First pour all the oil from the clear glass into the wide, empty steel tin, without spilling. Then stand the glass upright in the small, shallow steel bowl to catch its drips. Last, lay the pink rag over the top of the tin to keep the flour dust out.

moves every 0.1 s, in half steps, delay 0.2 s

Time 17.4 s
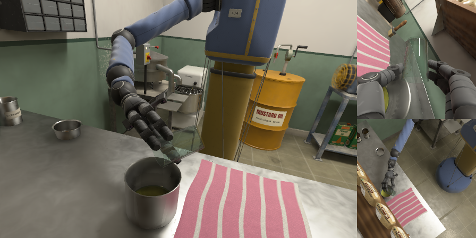C526 R500552338555511417458418461053t500460676i515535678m485536678e433519517

hold
hold
hold
hold
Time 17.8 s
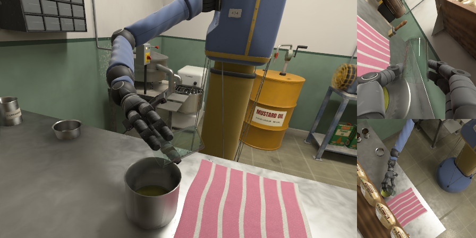C526 R500552338555511417458418461053t500460676i515535678m485536678e433519517

hold
hold
hold
hold
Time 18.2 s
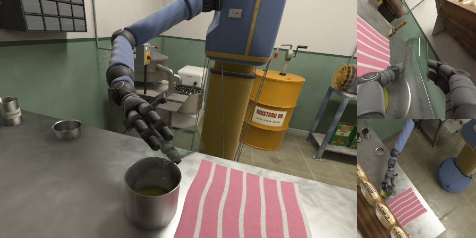C526 R500552338555511417458418461053t500460676i515535678m485536678e433519517

hold
hold
hold
hold
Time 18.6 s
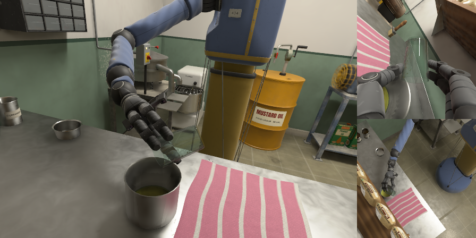C526 R500552338555511417458418461053t500460676i515535678m485536678e433519517

hold
R506494502499500508500
R508492501498500518500e492474491
R512490502497500528500e488462485
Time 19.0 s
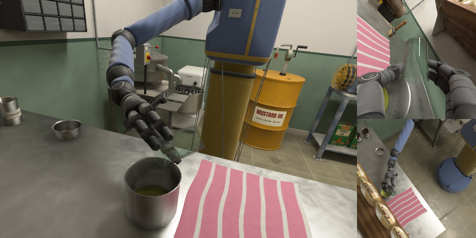C526 R500553338555511417458418461053t500460676i515535678m485536678e433518517

R516492503497500535500
R516490503496500537500
R514490502496500539500
R513492504498500539500
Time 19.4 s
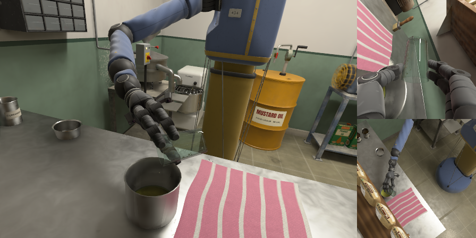C526 R503551338551522417480409464053t500460676i515535678m485536678e430510515

R513490504498500537500
R511490506496500537500
R508490509496500537500e492462487
R500490513496500537500
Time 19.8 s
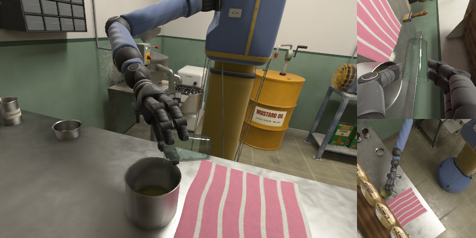C526 R505551339544533416504406466053t500460676i515535678m485536678e428503512

R492490516496500537500
R487490521496500537500
R479488525496500539500
R472490529496500539500
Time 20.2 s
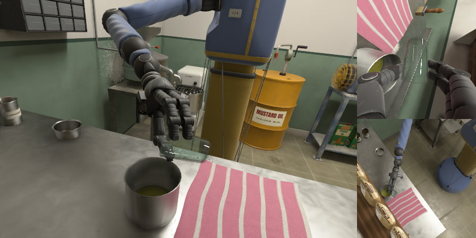C526 R503550342532541415533411469053t500460676i515535678m485536678e425495512

R468490532496500537500e481466513
R464490532496500537500
R463490534498500537500
R463492536498500537500
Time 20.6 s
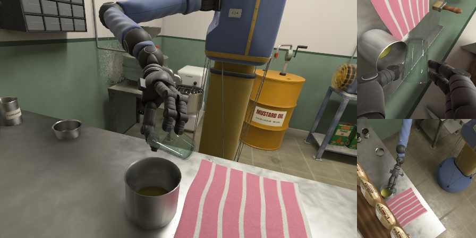C526 R496549348521545413554421471053t500460676i515535678m485536678e420488516

R458492539496500537500
R453492541496502537500e478476529
R447494546496504537500e477476532
R439496551499506535500e477484539
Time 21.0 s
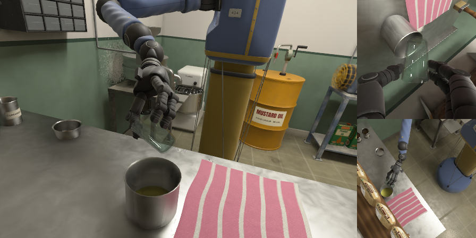C526 R485548357505547412576441473053t500460676i515535678m485536678e415483522

R428500558499508534500e474486548
R423504561499508529500e474488553
R421508562501510523500e476492555
R419510562502512520500e477494556
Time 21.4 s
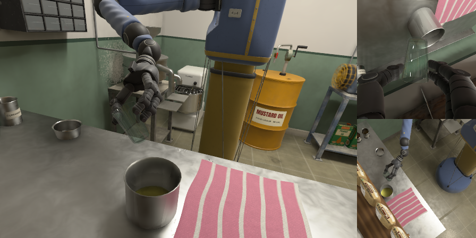C526 R471548367491546412586459470053t500460676i515535678m485536678e410479532

R419508562500512519500e477490558
R421508562500512519500
R421508562500512519500
R419510562502512520500
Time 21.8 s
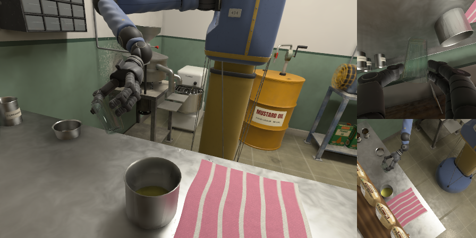C526 R452550381477544413589473463053t500460676i515535678m485536678e405476545

R419508562500512519500e485492552
R419506562500512519500e487492553
R419508562501512517500e489492547
R421512560501512517500
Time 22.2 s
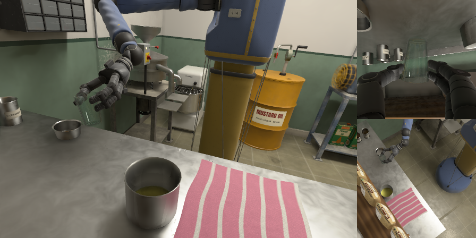C526 R431553396462540417588487454053t500460676i515535678m485536678e401475557

R424514557500512519500
R433520551501510515500
R443532544501506511500
R463532530500504506500
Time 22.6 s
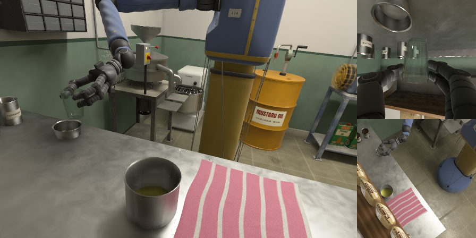C526 R416556407452536420585497448053t500460676i515535678m485536678e400474566

R482526515499502504500
R496514507
hold
hold
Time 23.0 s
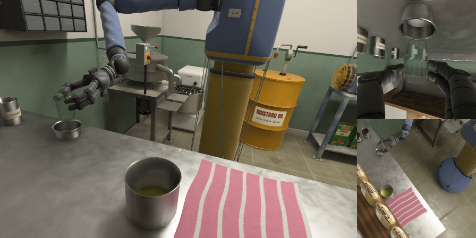C526 R408564412449535421584501446053t500460676i515535678m485536678e400477568

R504496501
hold
R501504498
R497518495498500499500e504506482
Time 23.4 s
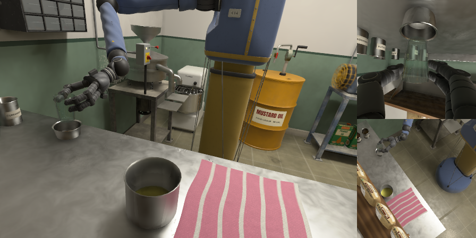C526 R408564413449534421584501446053t500460676i515535678m485536678e400477568

R496532492
R499542496
R502544501
R503536503
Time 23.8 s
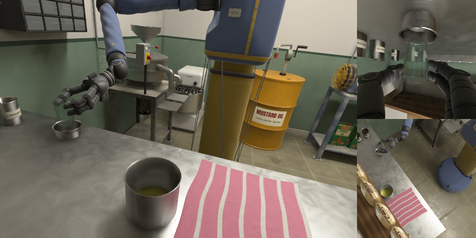C526 R407571411449534421584500446053t500460676i515535678m485536678e401479564

R503524503
R503518503
R503512503
hold
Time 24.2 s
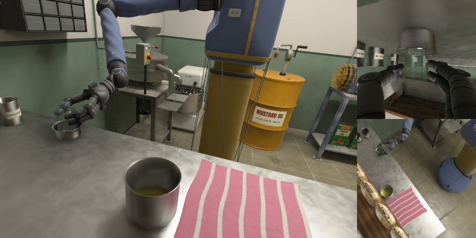C526 R407577411449534421584500446053t500460676i515535678m485536678e402483562

hold
hold
R504502501t500519496i500486497m500485497
R504498501t500506499i500495499m500495499
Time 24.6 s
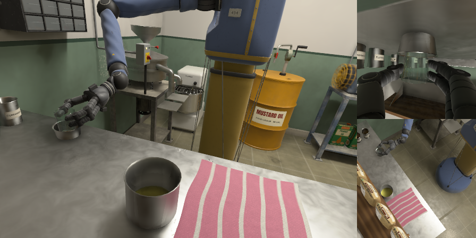C526 R407578411449534421584500446053t500460676i515534678m485536678e402483562

Rt500499500i500501500m500501500
R504498501499500502500t500498500i500502500m500502500
Rt500497500i500503500m500503500
Rt500496500i500504500m500504500
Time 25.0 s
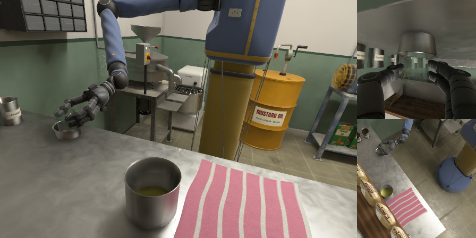C526 R407578411449534421584500446057t500457676i515536678m485538678e402483562

Rt500488500i500515500m500513500
Ri500516500m500514500
hold
Ri500506500
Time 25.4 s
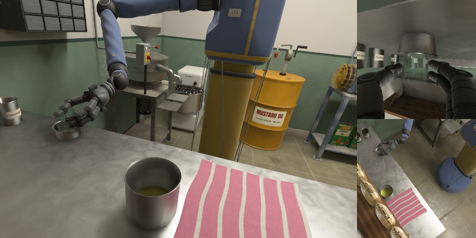C526 R407578411449534421584500446072t500450677i515544678m485545678e402483561

hold
hold
R511490516
R522480535e494488519
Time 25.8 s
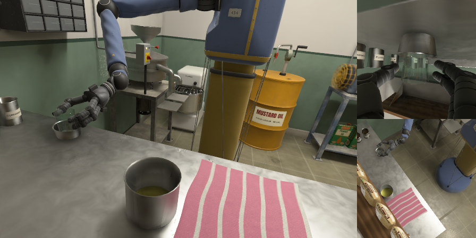C526 R407578411449534421584500446086t500445676i515553678m485553678e402483561

R535468554e491484533
R546458564500500500500e490482543
R558444553503500499500e491478541
R565430528508498496500e491470535
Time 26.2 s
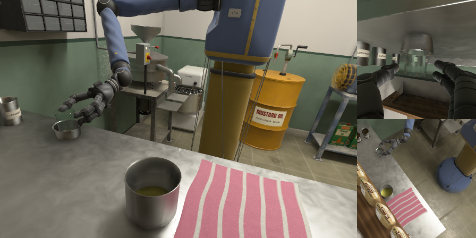C526 R414572421449534421584500446086t500445676i515553678m485553678e400480568

R560428497510498495500e492466516
R552430475510498495500e495468503
R548436469513496494500e497474495
R545442473513496494500e501478485
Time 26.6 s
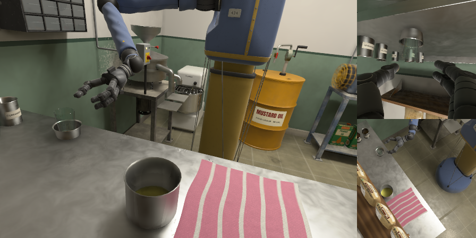C526 R425560423451540422585501447086t500445676i515553678m485553678e399474572

R542446474511498493500e500482475
R543450472511498493500
R545456471513498494500e506486443
R548462469515498494500e510476423
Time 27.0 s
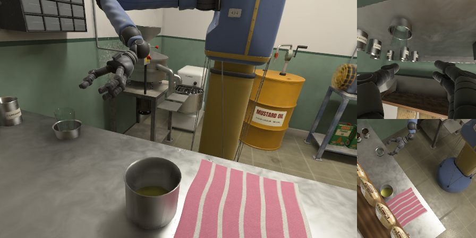C526 R436547416455549425586501449086t500445676i515553678m485553678e399470566

R552464464515496492500e517470415
R561468457520496490500e521474397
R573470450523496489500e532478382
R584476443525496487500e544480371
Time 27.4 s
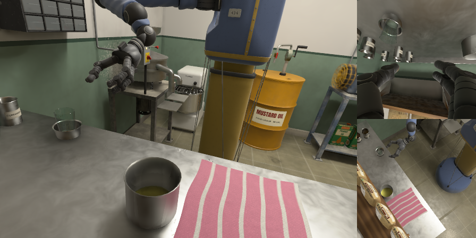C526 R446540408460559429588501452086t500445676i515553678m485553678e402464548

R589484441527496488500e553478370
R592492438529496489500e560480370
R595494436528496486500e563472380
R594496438528494486500e565442387
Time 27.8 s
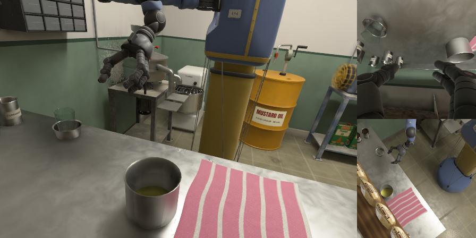C526 R462538397468572438589502455086t500445676i515553678m485553678e412460521

R591492440528494486500e574410390
R590492439528494486500e580414398
R591492440528494486500e584438405
R590494439526494485500e589452409
